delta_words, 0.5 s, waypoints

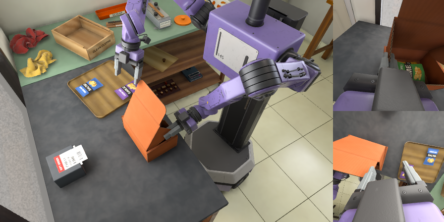R -155 647 690, -19 96 -19, -88 -8 47, 78. L -4 807 520, -82 31 -48, -50 0 86, 6. Base. Camera 934, 0 78 62, 100 0 0

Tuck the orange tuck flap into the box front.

R right 26 down 6 near 77 tipaway 11 ccw 19 tipright 8 open 1 L left 1 away 2 cw 1 close 6 B500500500
